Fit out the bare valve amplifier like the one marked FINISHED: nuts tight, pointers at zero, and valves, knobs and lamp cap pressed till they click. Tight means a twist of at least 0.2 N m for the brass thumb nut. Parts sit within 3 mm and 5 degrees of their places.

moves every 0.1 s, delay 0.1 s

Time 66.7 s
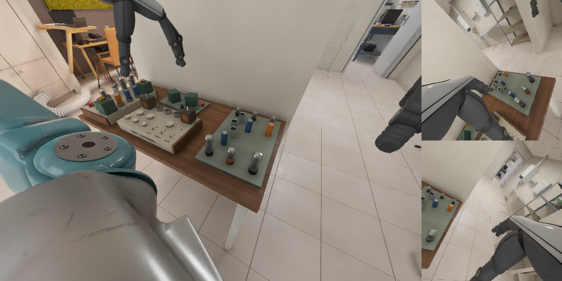C543 R550521284500600500581500559096t515488623i521606624m504606625e572483210 L470522333500600500419500441096t515512623i521394624m504394625e395519309 E554543

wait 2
R500501500e500498500 L500501500e499499500
Re501496499 Le497497500
Re501493499 Le496495500
Re501491499 Le495494499
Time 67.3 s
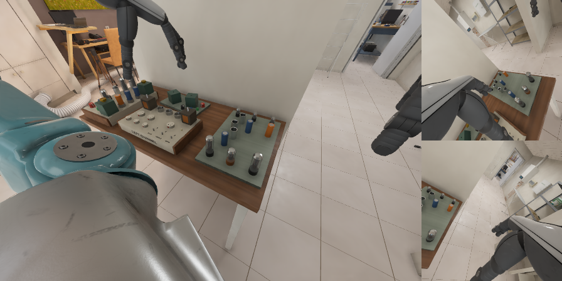C543 R551524285500600500581500559096t515488623i521606624m504606625e573484210 L471525333500600500419500441096t515512623i521394624m504394625e395521309 E554543

Re500490499 Le494492498
Re500488499 Le493491498
Re500487499 Le493489497
R501501500e500486499 Le492488496
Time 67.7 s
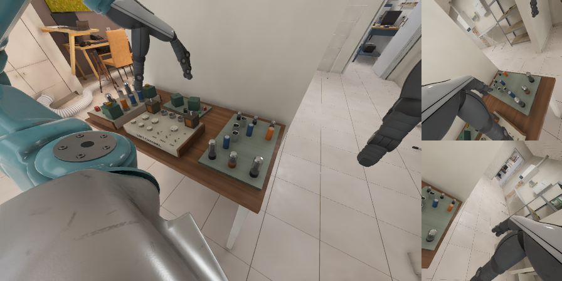C543 R554531287500600500581500559096t515488623i521606624m504606625e576486212 L474532335500600500419500442096t515512623i521394624m504394625e395524310 E554543

Re500486499 L500501500e492487495
Re500486500 Le492486495
Re500485500 Le492485494
Re499485500 L500500500e492483494
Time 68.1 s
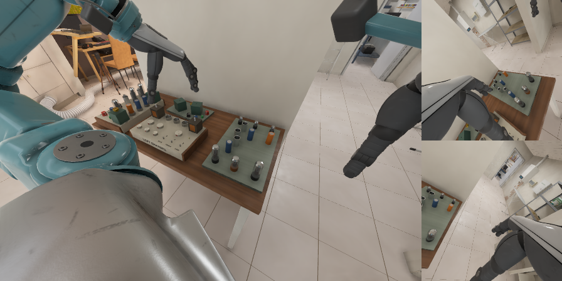C543 R557539289500600500581500559096t515488623i521606624m504606625e579490213 L477540337500600500419500441096t515512623i521394624m504394625e395528311 E554543

R499500500e499485501 Le493483494
Re499487501 L500500500e493484494
Re499488501 Le494486495
R500500500e499490501 L500499500e495488496
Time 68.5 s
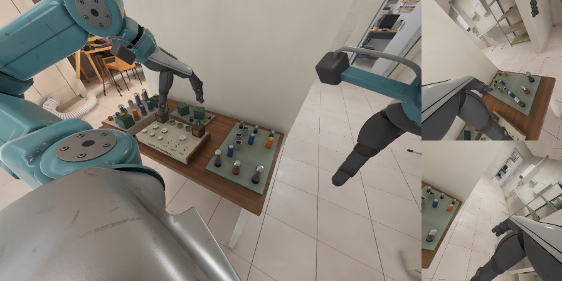C543 R559548291500600500581500559096t515488623i521606624m504606625e581493216 L480549340500600500419500441096t515512623i521394624m504394625e395530311 E554543

R500499500e499491500 Le496490497
Re499494500 Le497492497
R500499500e500496500 Le498494498
hold
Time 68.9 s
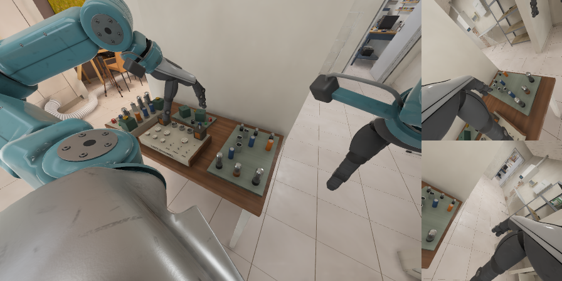C543 R561553292500600500581500559096t515488623i521606624m504606625e582494217 L481554341500600500419500441096t515512623i521394624m504394625e395530310 E554543

hold
hold
hold
B500501501
B501506504
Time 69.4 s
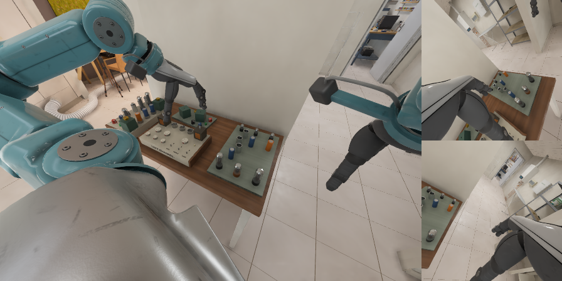C543 R561553292500600500581500559096t515488623i521606624m504606625e582494217 L481554341500600500419500441096t515512623i521394624m504394625e395530310 E554543

B503515509
B505526515
B506535521
B507543527
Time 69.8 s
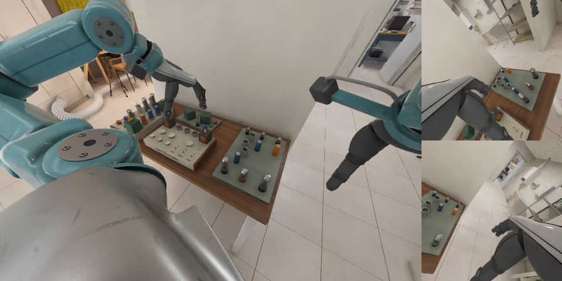C543 R561553292500600500581500559096t515488623i521606624m504606625e583494215 L481554341500600500419500441096t515512623i521394624m504394625e396530309 E554543

B508550531
B508556534
B509560537
B510563539
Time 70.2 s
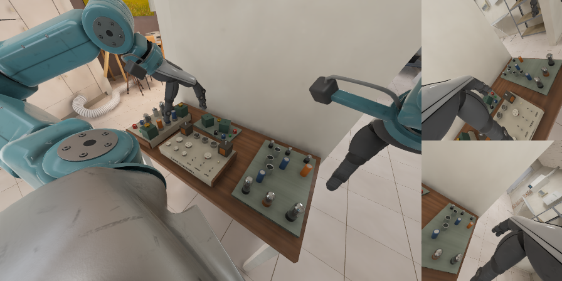C543 R561553292500600500581500559096t515488623i521606624m504606625e582494217 L481554341500600500419500441096t515512623i521394624m504394625e395530310 E554543

B510566541
B510567541
B510566541
B509563539
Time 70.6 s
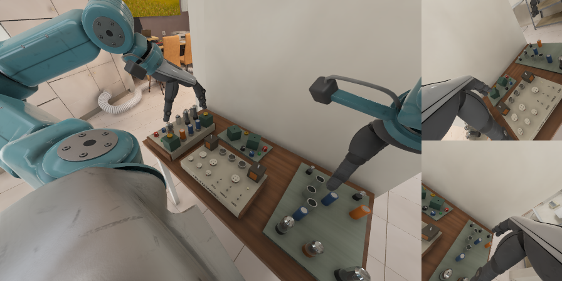C543 R561553292500600500581500559096t515488623i521606624m504606625e584494212 L481554341500600500419500441096t515512623i521394624m504394625e398530308 E554543

B509559537
B508554534
B507548530
B507541525
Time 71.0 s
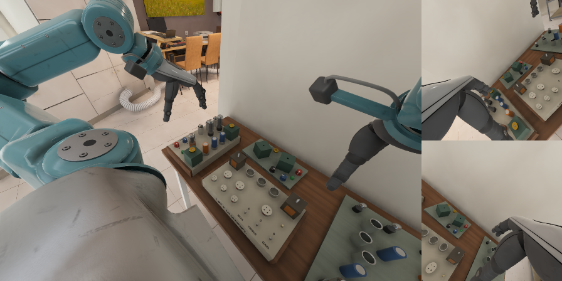C543 R561553292500600500581500559096t515488623i521606624m504606625e582494217 L481554341500600500419500441096t515512623i521394624m504394625e395530310 E554543

B506533520
B504524515
B502514509
hold
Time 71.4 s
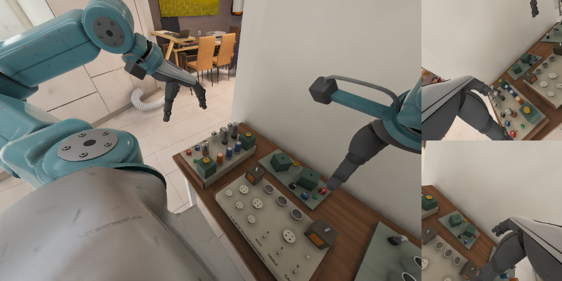C543 R561553292500600500581500559096t515488623i521606624m504606625e583494217 L481554341500600500419500441096t515512623i521394624m504394625e395530310 E554543

hold
hold
hold
hold
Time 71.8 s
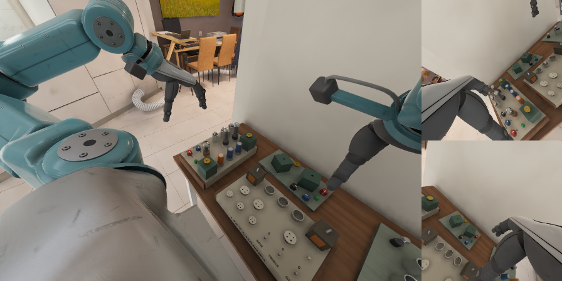C543 R561553292500600500581500559096t515488623i521606624m504606625e582494217 L481554341500600500419500441096t515512623i521394624m504394625e395530310 E554543

hold
hold
hold
L501500501500501501500
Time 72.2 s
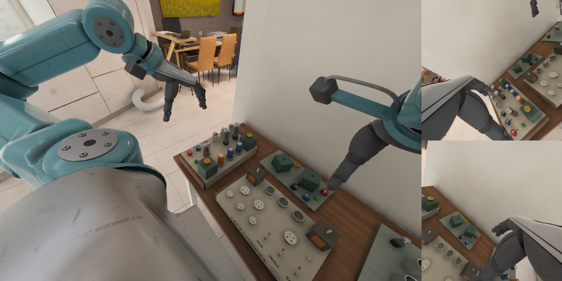C543 R561553292500600500581500559096t515488623i521606624m504606625e582494217 L481554341500600500419500441096t515512623i521394624m504394625e395530310 E554543

L503499504501504502500
L507498507502508504500
L511497510503513505500
L515497513504517506500
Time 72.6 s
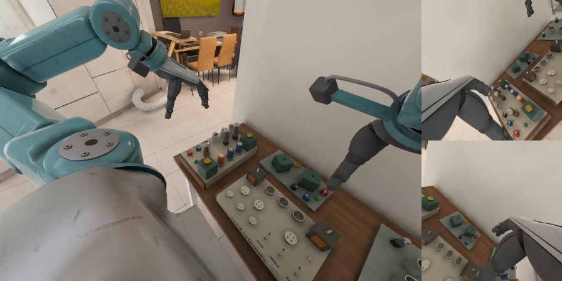C543 R561553292500600500581500559096t515488623i521606624m504606625e582494217 L483554343496600502414498448096t515512623i521394624m504394625e397529314 E554543

L520498515504520507500e522498534
L524501516504523507500e528500537
L528504516503526507500e533506540
L532507515502528506500e539512541
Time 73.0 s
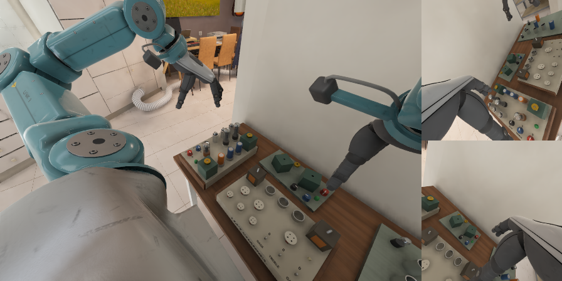C543 R561553292500600500581500559096t515488623i521606624m504606625e582494217 L491553349488599510403491477096t515512623i521394624m504394625e406529328 E554543

L534511514500529504500e542518538
L535517512499528503500
L535521509497528501500e543529527
L534525505496527499500e543534522
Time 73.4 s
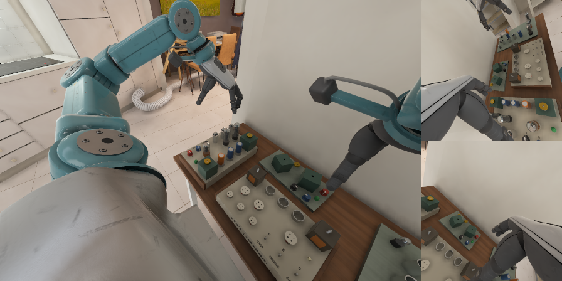C543 R561553292500600500581500559096t515488623i521606624m504606625e582494217 L506559355488598514403485518096t515512623i521394624m504394625e423536344 E554543

L532528503494525498500e540537516
L528531500493522498500e536536510
L523530498493519497500e530534505
L519527496494516497500e524531501
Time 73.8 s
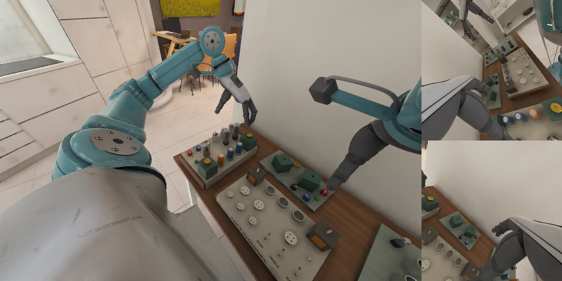C543 R561553292500600500581500559096t515488623i521606624m504606625e582494217 L519571356494600508415491552096t515512623i521394624m504394625e440551351 E554543

L515523496495512497500e519525499
L511517496496508497500e514519498
L506511497497505498500
L502505499
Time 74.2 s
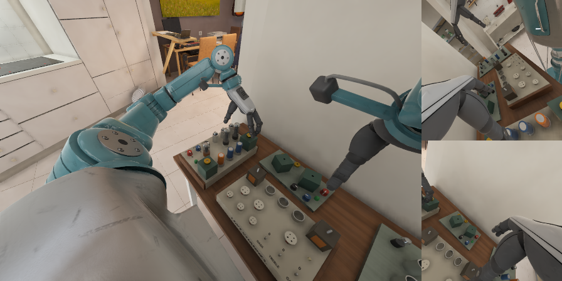C543 R561553292500600500581500559096t515488623i521606624m504606625e582494217 L525579354500600501424499565096t515512623i521394624m504394625e449562351 E554543

hold
L500500500500500500500
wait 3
R497502500500500502500
R492506499500500507500
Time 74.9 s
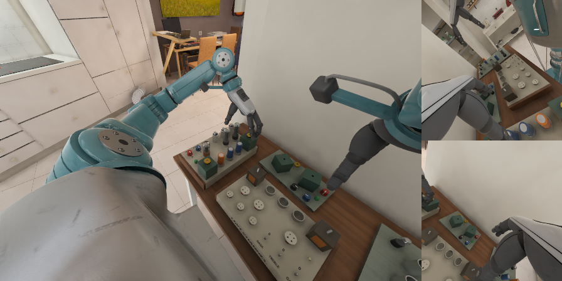C543 R561553292500600500581500559096t515488623i521606624m504606625e582494217 L525580354500600500425500566096t515512623i521394624m504394625e449563351 E554543

R486510499500501513500e508507499
R479513498501502519500e510510499
R471513497501503525500e514514497
R464513495500504532500e517519496
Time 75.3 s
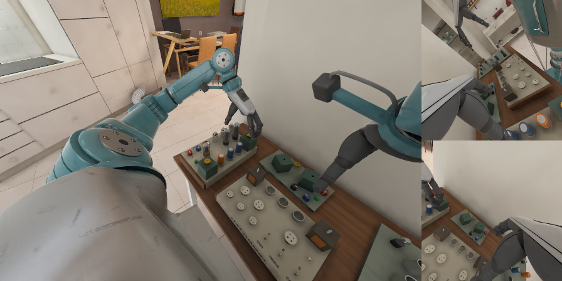C543 R555557291483599501581514558096t515488623i521606624m504606625e585497217 L525580354500600500425500566096t515512623i521394624m504394625e449563351 E554543

R458508494499507538500e520524495
R454501494498509543500e522529494
R452491494497512549500e523533492
R455480495495516554500e523536489
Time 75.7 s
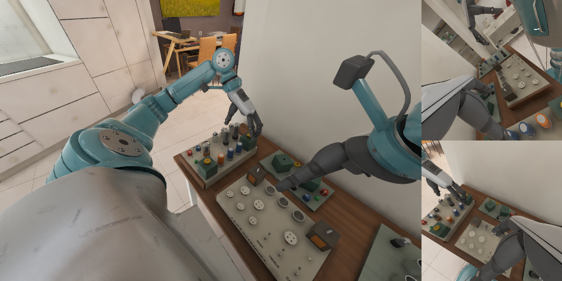C543 R533559289430571504564560548096t515488623i521606624m504606625e595510215 L525580354500600500425500566096t515512623i521394624m504394625e449563351 E554543

R462467498492519558500e522541488
R475456502488521561500e522545484
R492447506485523564500e519547482
R511443510482525565500e516546479
